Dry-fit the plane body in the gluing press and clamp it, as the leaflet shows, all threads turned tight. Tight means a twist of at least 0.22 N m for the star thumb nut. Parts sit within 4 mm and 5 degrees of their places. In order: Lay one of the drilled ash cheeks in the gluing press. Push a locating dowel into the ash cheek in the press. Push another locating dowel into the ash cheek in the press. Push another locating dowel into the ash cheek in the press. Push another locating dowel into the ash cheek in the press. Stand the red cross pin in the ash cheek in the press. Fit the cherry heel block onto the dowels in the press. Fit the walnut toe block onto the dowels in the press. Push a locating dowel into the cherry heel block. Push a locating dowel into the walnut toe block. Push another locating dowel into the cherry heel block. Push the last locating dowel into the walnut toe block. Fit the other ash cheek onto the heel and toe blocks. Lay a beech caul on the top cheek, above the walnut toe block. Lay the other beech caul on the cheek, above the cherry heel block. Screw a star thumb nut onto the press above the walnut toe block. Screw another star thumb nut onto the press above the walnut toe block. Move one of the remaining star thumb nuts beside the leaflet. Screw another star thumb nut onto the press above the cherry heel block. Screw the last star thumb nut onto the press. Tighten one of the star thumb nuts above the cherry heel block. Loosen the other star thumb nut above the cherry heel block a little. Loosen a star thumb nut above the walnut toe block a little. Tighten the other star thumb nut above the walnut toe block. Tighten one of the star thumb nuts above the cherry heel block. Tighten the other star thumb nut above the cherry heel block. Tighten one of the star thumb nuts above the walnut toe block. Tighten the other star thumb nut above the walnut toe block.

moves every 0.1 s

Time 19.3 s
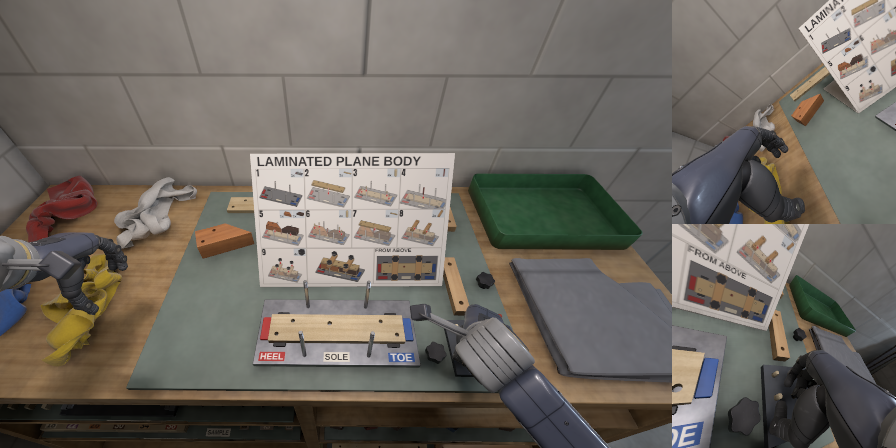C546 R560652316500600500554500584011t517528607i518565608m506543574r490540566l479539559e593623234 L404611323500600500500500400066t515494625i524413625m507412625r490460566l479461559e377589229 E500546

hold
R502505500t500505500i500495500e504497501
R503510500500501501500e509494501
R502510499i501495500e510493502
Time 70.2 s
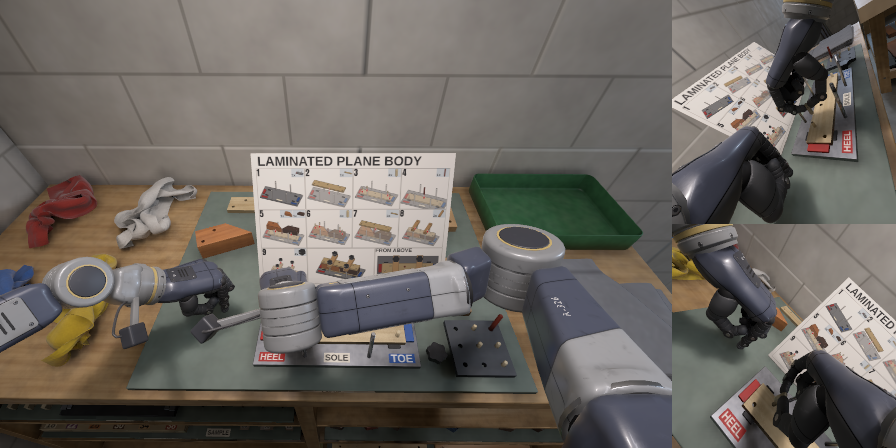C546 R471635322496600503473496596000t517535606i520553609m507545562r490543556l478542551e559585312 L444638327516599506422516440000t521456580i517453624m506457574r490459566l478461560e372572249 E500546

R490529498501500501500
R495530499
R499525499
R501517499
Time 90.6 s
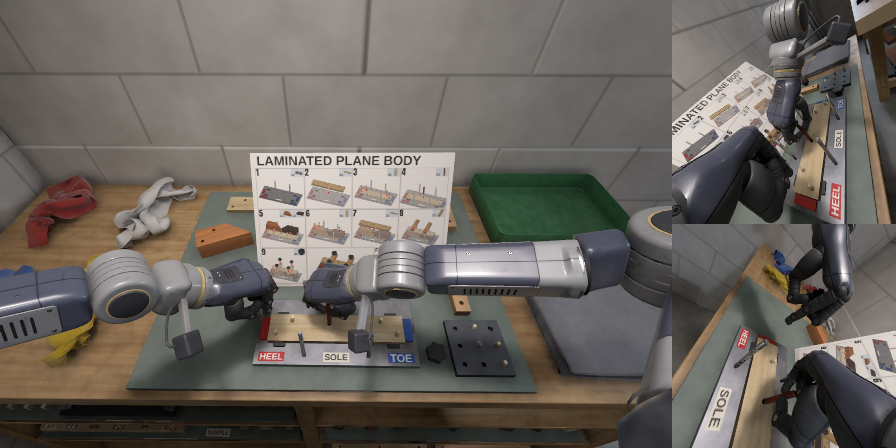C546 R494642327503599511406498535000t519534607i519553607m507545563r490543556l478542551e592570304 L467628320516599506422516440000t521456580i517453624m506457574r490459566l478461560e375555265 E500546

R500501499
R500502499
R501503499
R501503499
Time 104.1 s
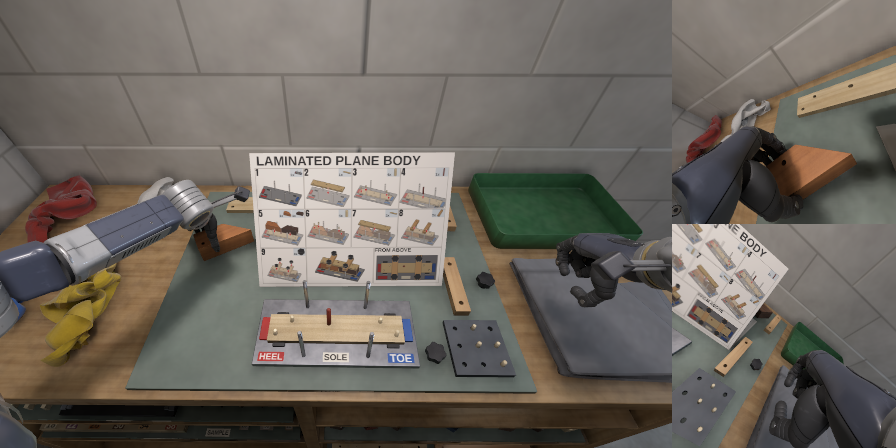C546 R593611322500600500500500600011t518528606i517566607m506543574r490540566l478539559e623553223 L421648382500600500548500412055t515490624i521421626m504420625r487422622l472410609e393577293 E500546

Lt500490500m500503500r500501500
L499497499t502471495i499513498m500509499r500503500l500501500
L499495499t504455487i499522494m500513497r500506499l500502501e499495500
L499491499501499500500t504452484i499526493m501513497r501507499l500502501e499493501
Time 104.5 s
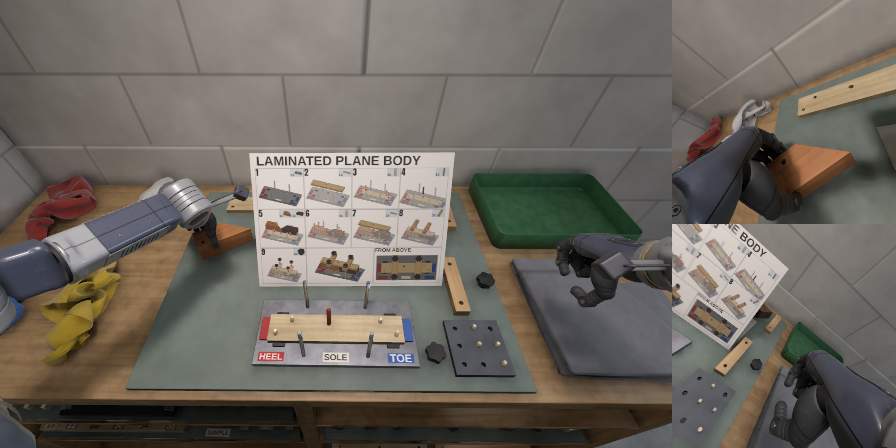C546 R593611322500600500500500600011t518528606i517566607m506543574r490540566l478539559e623553223 L421647382500600500548500412050t516486624i520421625m503421625r487422622l472411609e393576293 E500546

L500488499t504452483i500528492m501516496l500503501
L500491499500500500500l500501500
Lt503453483r500507499
hold
hold
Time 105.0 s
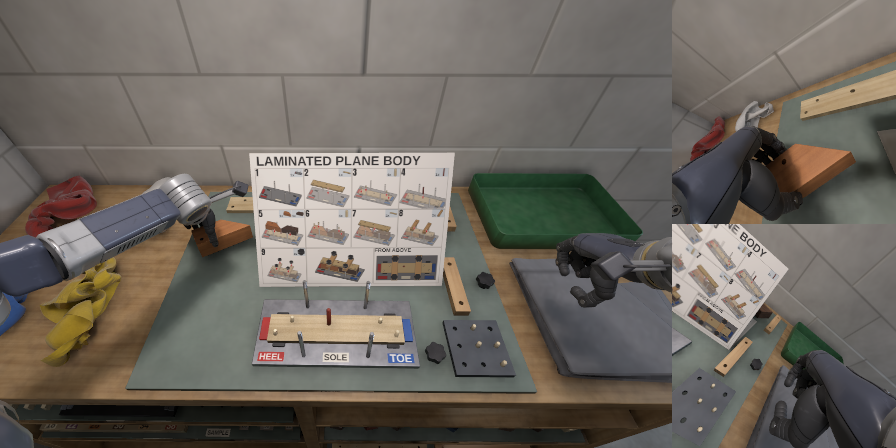C546 R593611322500600500500500600011t518528606i517566607m506543574r490540566l478539559e623553223 L421645382500600500549500413049t516486624i521422625m504422625r487422622l473416611e392575293 E500546

L501493495
L503487490
L506482484
L508480477
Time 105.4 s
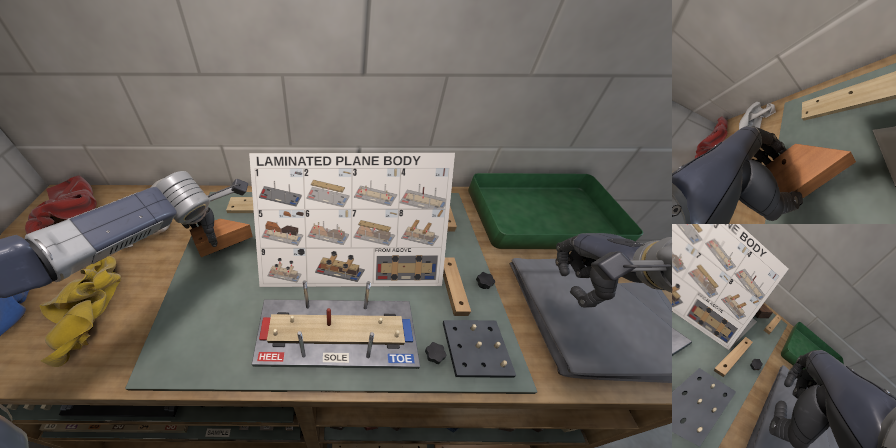C546 R593611322500600500500500600011t518528606i517566607m506543574r490540566l478539559e623553223 L422641379500600500548501413049t516486625i521422625m504422625r487422622l473416611e390573291 E500546

L507480470500502500500e486487486
L505482464500505500500e482486480
L502487457499508499500e479489472
L500491452499511499500e478493465
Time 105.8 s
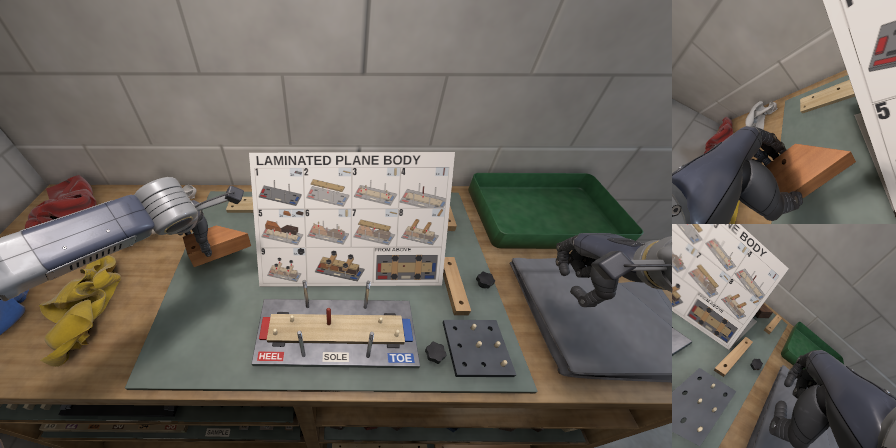C546 R593611322500600500500500600011t518528606i517566607m506543574r490540566l478539559e623552223 L425633363500600501542501409049t516486625i521422625m504422625r487422622l473416611e382567282 E500546

L501493452500512499500e479493462
L505494454500511499500
R500499499 L512495460499511500500
L520497466499510500500
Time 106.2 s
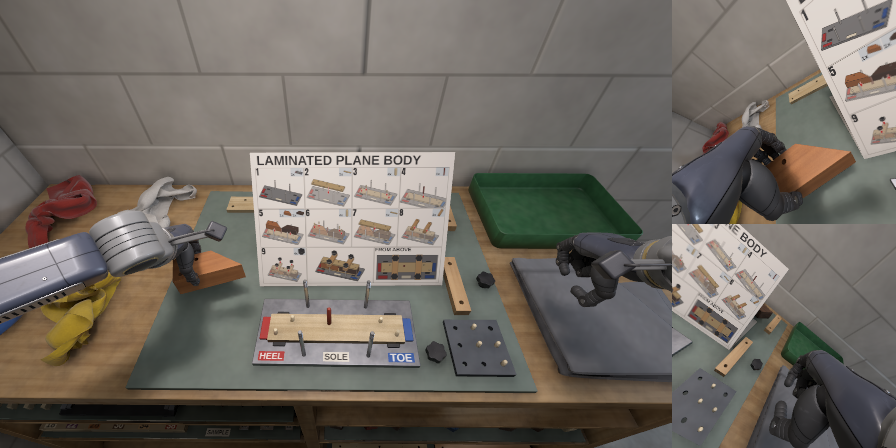C546 R593610322500600500500500600011t518528606i517566607m506543574r490540566l478539559e623552223 L427630346501600501528501404049t516486625i521422625m504422625r487422622l473416611e375565267 E500546

L529500472499509499500e500500499
L537501477499509499500e504502511
L543502482500509500500t501453483i499528493r501507499e510508523
L547503484500508500500e516512532
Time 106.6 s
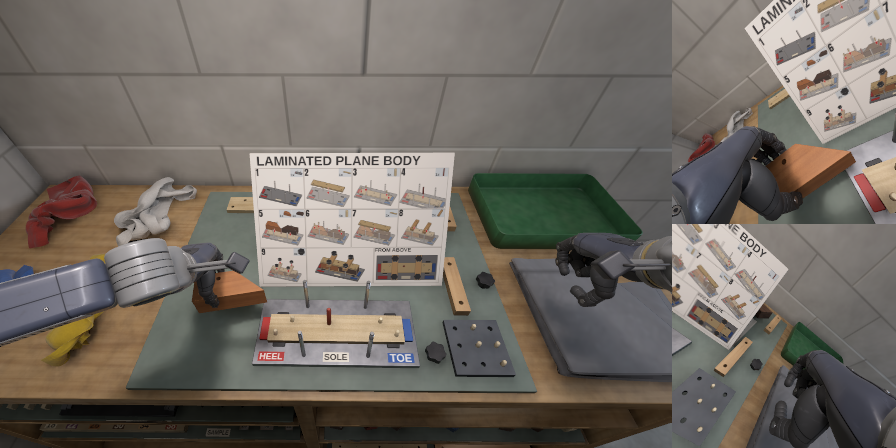C546 R593611322500600500500500600011t518528606i517566607m506543574r490540566l478539559e623553223 L443631334501600500513500401049t516486625i521422625m504422625r487422622l473416611e377567271 E500546

L548503485499507499500e520511536
L547503486499507499500e523512536
L544503486500507499500e525511534
L540502487500507499500
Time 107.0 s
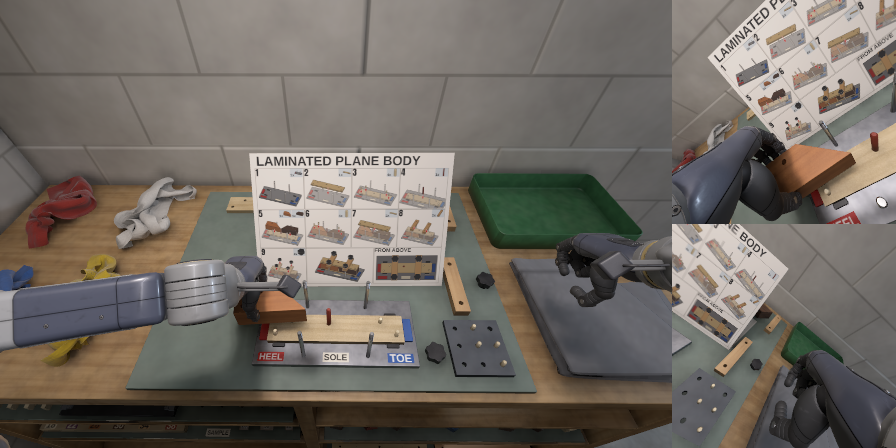C546 R593611322500600500500500600011t518528606i517566607m506543574r490540566l478539559e623552223 L463633328501600499502499400049t515486624i521422625m504422625r488422622l473416611e386572286 E500546

L531502490500505500500
L523502493500504500500
L513505495
L505508497
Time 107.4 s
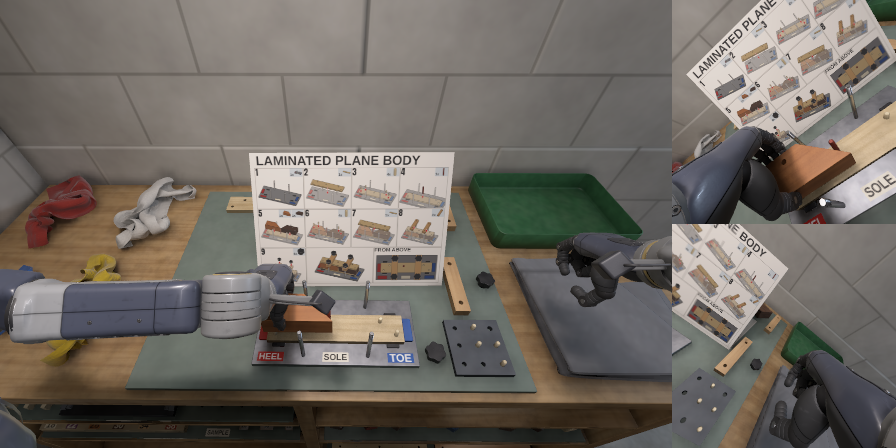C546 R593611322500600500500500600011t518528606i517566607m506543574r490540566l478539559e623552223 L474634325501600499496499400049t515486624i521422625m504422625r488422622l473415610e393576294 E500546

L500506498
hold
hold
hold
L499500499
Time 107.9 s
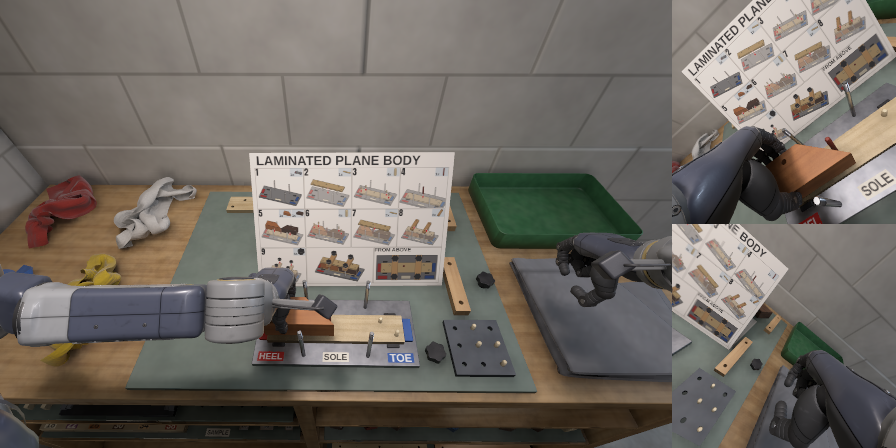C546 R593611322500600500500500600011t518528606i517566607m506543574r490540566l478539559e623552223 L474636325501600499496499400049t515486624i521422625m504422625r488422622l473415610e394577294 E500546

L499503500500499499500
L499505500e500501499
L499505499e500500500
L499505498e501501500
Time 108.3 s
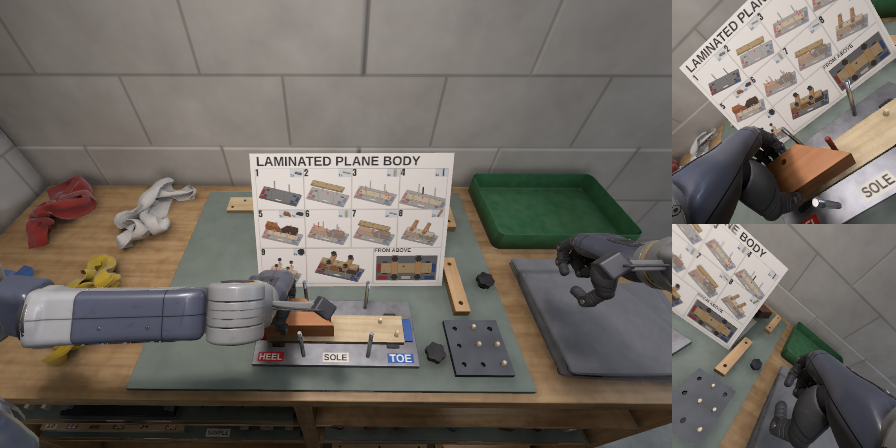C546 R593611322500600500500500600011t518528606i517566607m506543574r490540566l478539559e623553223 L474638325502600499497499400049t515486624i521422625m504422625r488422622l473415610e394578293 E500546

L499505498
L499504499501501499500
L498505499
L498505499500501500500
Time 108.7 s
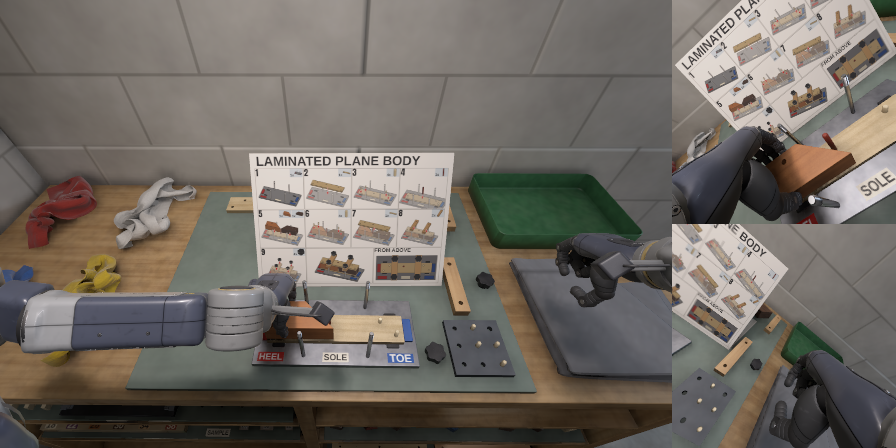C546 R593611322500600500500500600011t518528606i517566607m506543574r490540566l478539559e623553223 L474641325503600500496500400049t515486624i521422625m504422625r488422622l473415610e393579292 E500546

L499506499
L499505499
hold
hold
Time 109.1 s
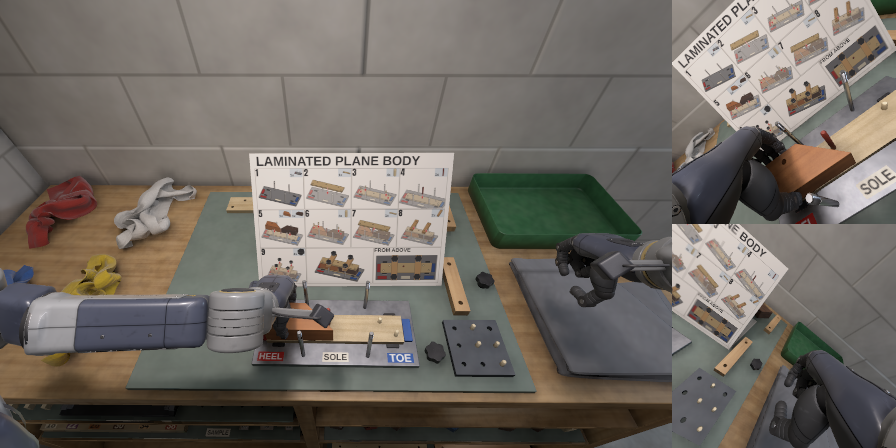C546 R593611322500600500500500600011t518528606i517566607m506543574r490540566l478539559e623553223 L474642325502600500495500400049t515486624i521422625m504422625r488422621l473414610e393580293 E500546

L499499499
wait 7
Lt501465491i500520496m500511498r500505499
Lt500489499i500506500m500503500r500501500l500499500
Lt500501500i500499500m500499500r500499500
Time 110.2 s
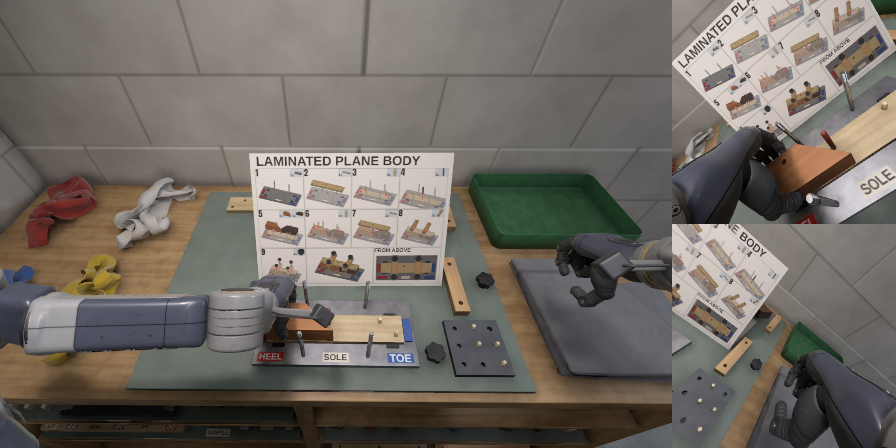C546 R593611322500600500500500600011t518528606i517566607m506543574r490540566l478539559e623553223 L474642325502600499495500400050t516487625i521421626m504421625r488422622l472414610e393580292 E500546

Lt500502500i500498500m500498500r500498500l500498499
Lt500503500i500497500m500497500r500497500l500497499
Lt500504500i500496500m500496500r500496500l500495499
Lt499509499i500491500m500491500r500491500l500491497
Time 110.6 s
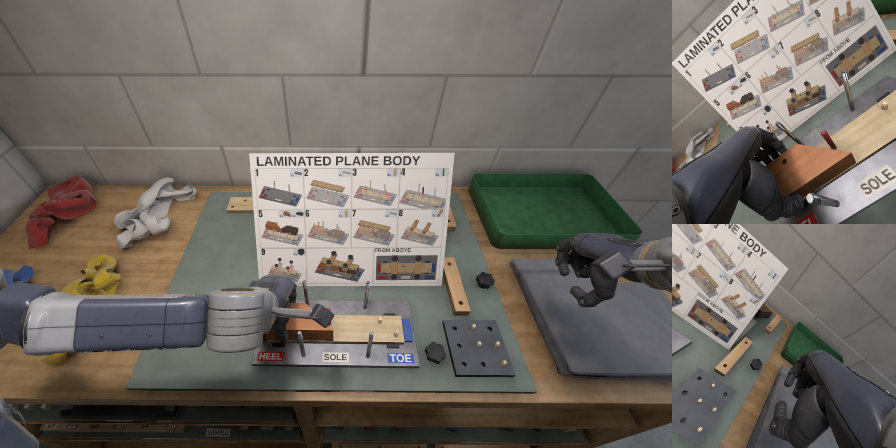C546 R593611322500600500500500600011t518528606i517566607m506543574r490540566l478539559e623553223 L474642325502600499495499400058t516491625i521418626m504418625r488418622l472410609e393580292 E500546

Lt499505500i500495500m500494500r500494500l500493497
Lt499501500m500497500l500496498
Lt500498500l500499500
L500498499l500501501
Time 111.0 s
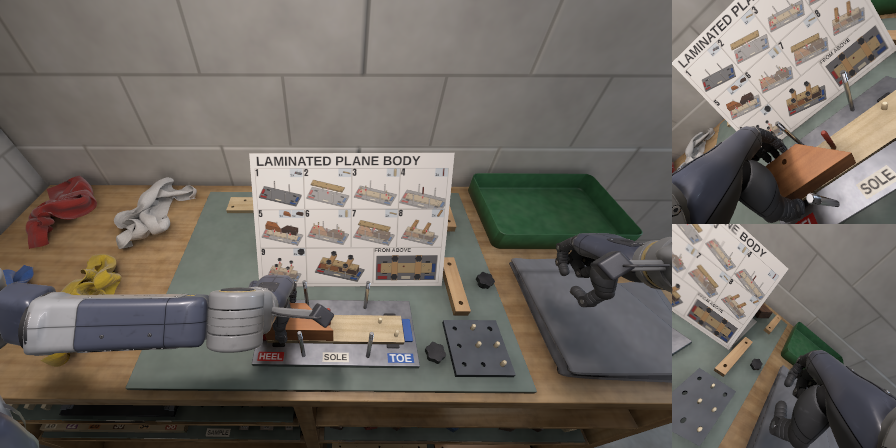C546 R593611322500600500500500600011t518528606i517566607m506543574r490540566l478539559e623553223 L474642325503600499495499400067t515495624i521412626m504412625r488412622l473406607e393580292 E500546

L499492499l500502501
L498484500l500505502
L495478503
L490475506
